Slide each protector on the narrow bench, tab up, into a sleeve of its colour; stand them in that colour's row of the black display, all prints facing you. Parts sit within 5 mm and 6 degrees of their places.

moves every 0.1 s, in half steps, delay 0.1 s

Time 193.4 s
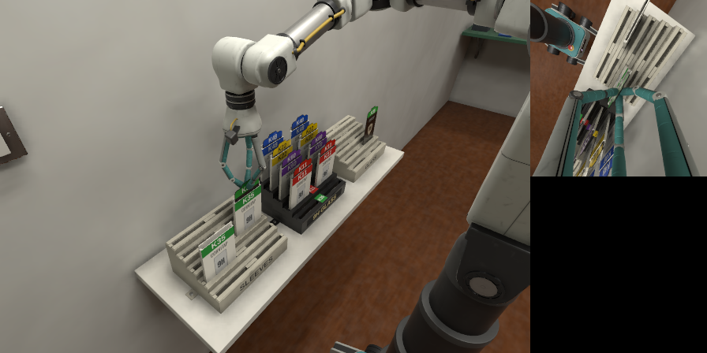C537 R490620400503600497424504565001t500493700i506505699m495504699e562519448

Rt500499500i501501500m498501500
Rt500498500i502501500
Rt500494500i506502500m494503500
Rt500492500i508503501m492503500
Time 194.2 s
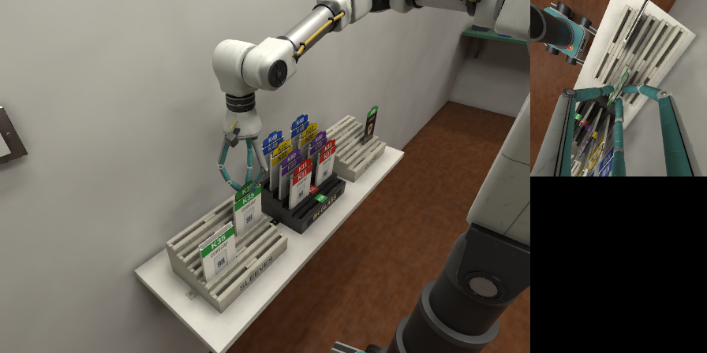C537 R490621400502600497424504565021t500483700i514508700m486509699e563519448

R498514496
R498526496505500504500
R500534497
R501534498t500503500i498499500m502498500
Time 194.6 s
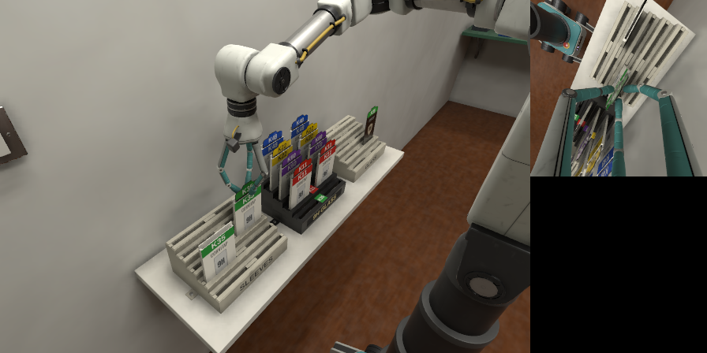C537 R490624400500600500424500564021t500483700i515508699m485509699e562521448

R502524497t500505500i496498500m504497500
R501514496t500505500i496498500
Rt500505500i496498500m504498500
Rt500501500i496498500m504498500
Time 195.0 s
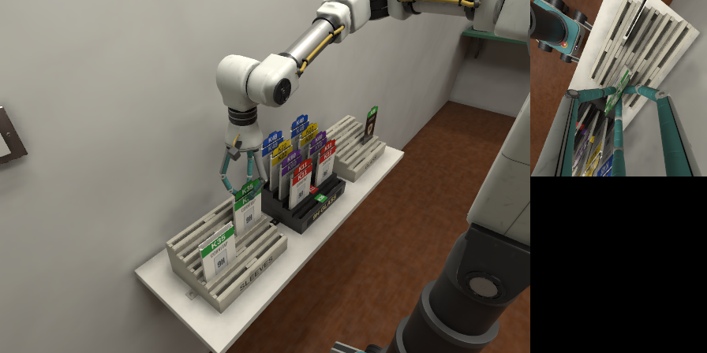C537 R490628400500600500424500564011t500489700i510506700m490506700e562523448

Ri500499500m505497500
Ri501500500m505497500
Rm505496500
Ri499499499m502498499
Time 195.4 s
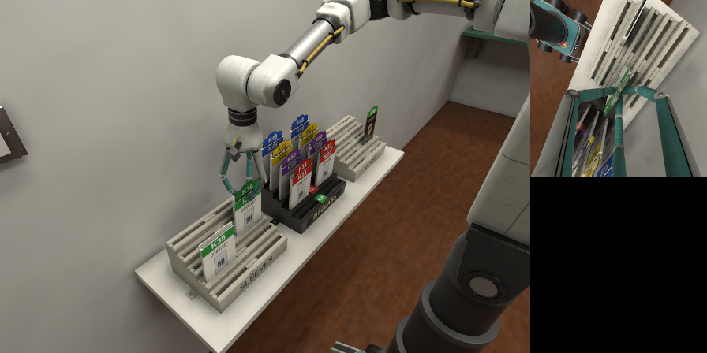C537 R490628400500600500424500564008t500487700i510506699m494505700e562523448

Rt500507497i492495497m507495496
Rt500512495i486492494m513491493
R501492498t500515494i484490493m516489492
R501478498i487491494m515488492
R500462497
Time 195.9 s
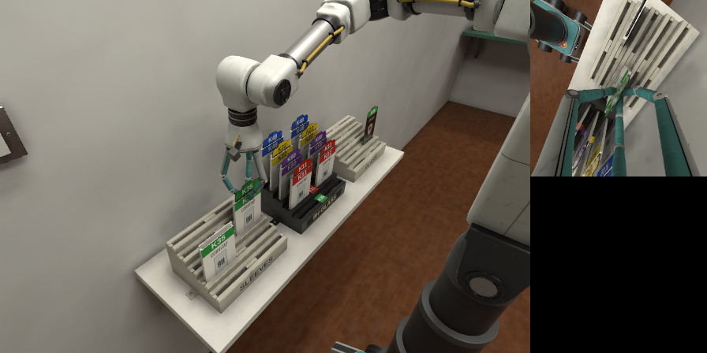C537 R490627400500600500424500565003t500490699i506504698m497504699e562523448

R500450497
R500440497m514488493e506464505
R501432498e511456506
R501412498
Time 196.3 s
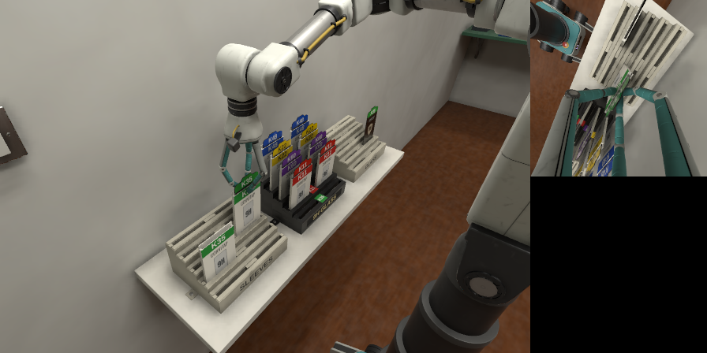C537 R490618400500600500424500564002t500490699i506504698m497504699e563518449

R504390498
R512372507
R528364516501500498500i488490495m513487493
R549370532501500496500e565426524
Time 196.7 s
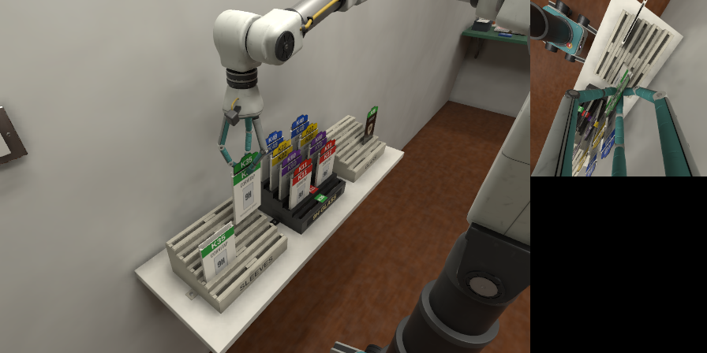C537 R491603401500600500424500565002t500490699i506504698m497504699e567508450

R571386549e581436529
R587406563501500496500e604448535
R601428571501500496500e617468538
R609448577e628480536
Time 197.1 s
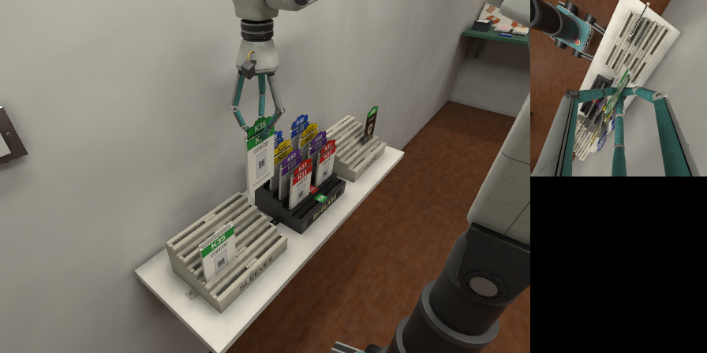C537 R504584411501600501424500565002t500489699i505504698m497504699e582498456

R614464581502500494500
R616476585
R617484583504500495500
R617494583504500495500i489490494m512486493
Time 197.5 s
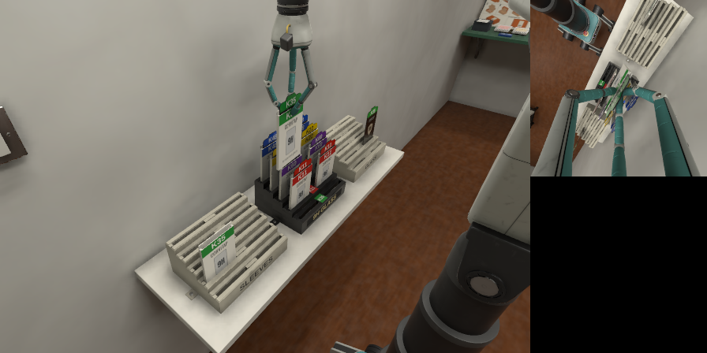C537 R520579423503600501424501565002t500489699i505504698m497504699e604498461

R617506583e638524506
R613528580502500494500
R605554574
R590582563504500495500
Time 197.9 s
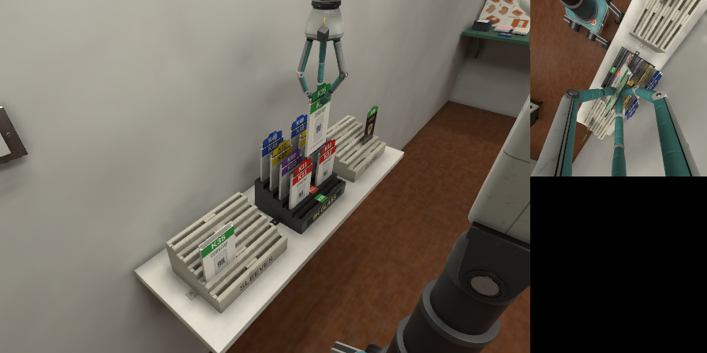C537 R539581437504600502424502564002t500489699i505503698m496503699e625503462

R573604553
R557622538
R542632527i487492494e534550495
R530632517501500498500e518548499
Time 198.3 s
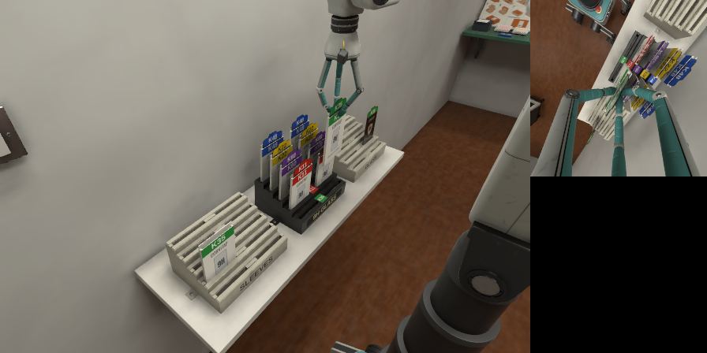C537 R550598446506600503424503564002t500489699i505503698m497503699e635512461

R517622510e503540502
R512604504
R506580499
R504554498
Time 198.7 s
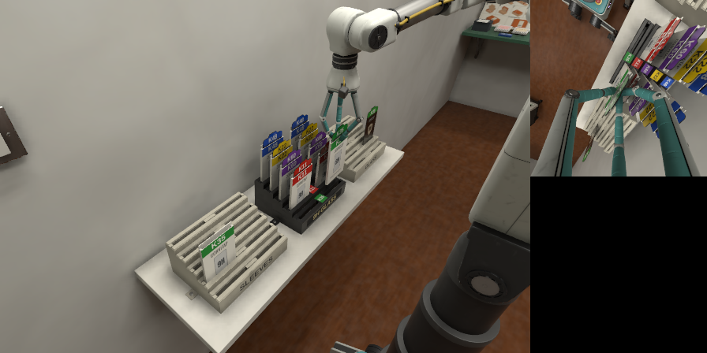C537 R553619449507600503424503565002t500489699i505504698m497503699e634518461

hold
hold
hold
R500498497
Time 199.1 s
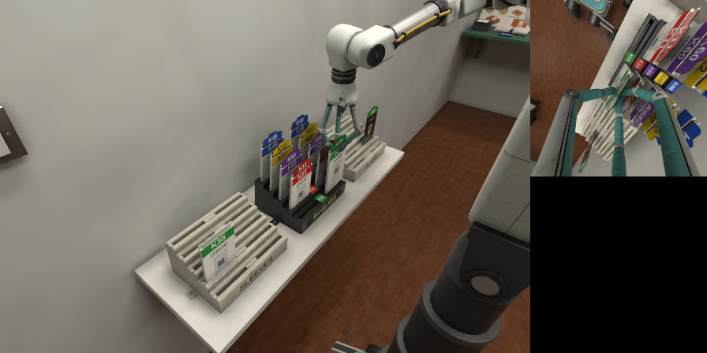C537 R554623449507600503424503564002t500489699i505504698m497503699e634520461

hold
hold
hold
hold
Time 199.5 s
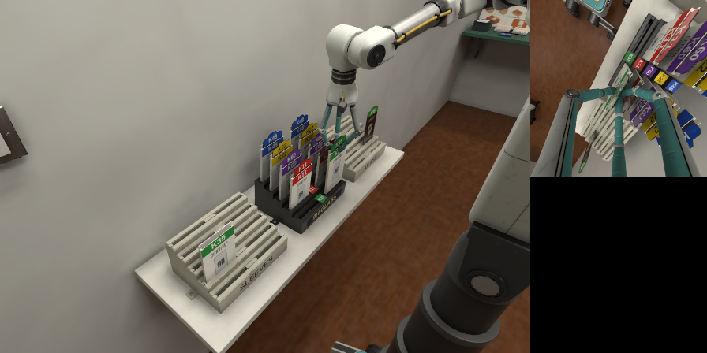C537 R554623449507600503424503565002t500489699i505504698m497503699e634520461

R498496496
hold
hold
hold
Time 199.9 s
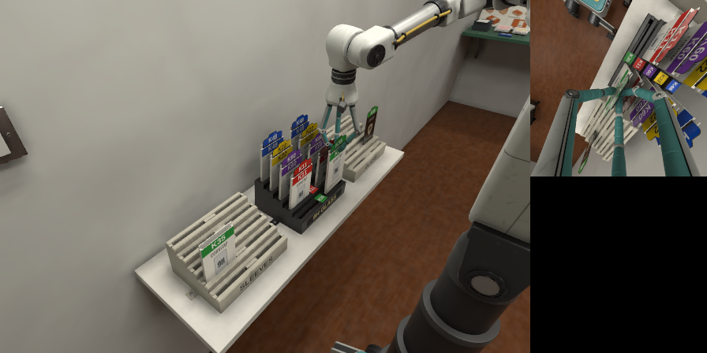C537 R553623448507600503424503565002t500489699i505504698m497503699e633520461

hold
R500500497503500500500
R498504496504498498500
R498508493
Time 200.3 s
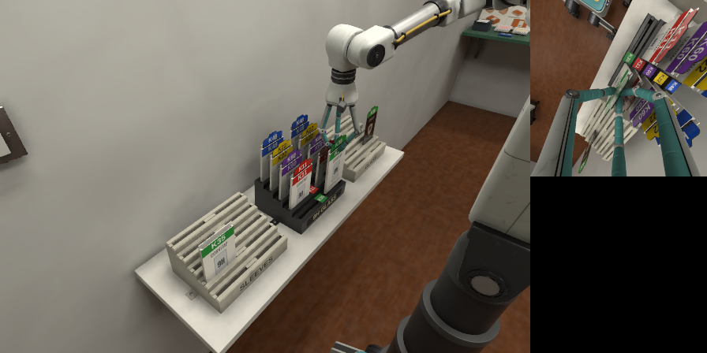C537 R553623449507600504424502565002t500489699i505504698m497503699e633520462

R496510492
R496510492
R498510493502500501500
R499510494
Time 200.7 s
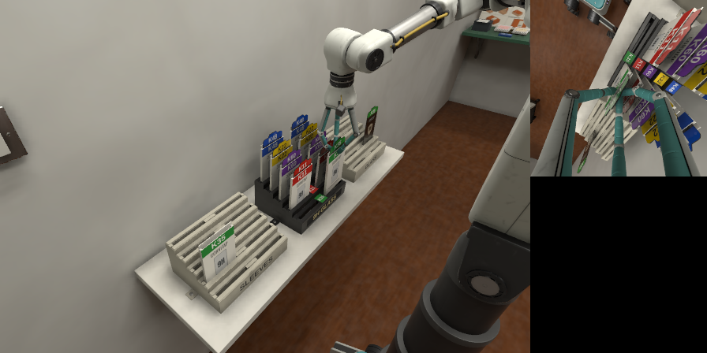C537 R553625448507600505423502564002t500489699i505504698m497503699e631521462

R501510498
R503510500499500502500
R505510504498500503500m511486493
R505510504
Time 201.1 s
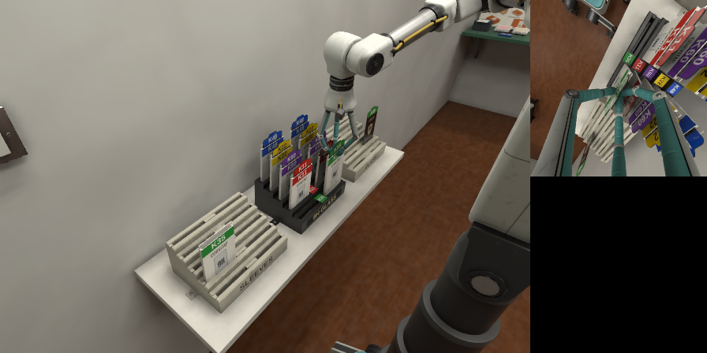C537 R553627448506600505423502564002t500489699i505504698m497503699e632522462

R508510503498500503500
R506510502496500502500
R506510502496500502500
R505510504496500502500
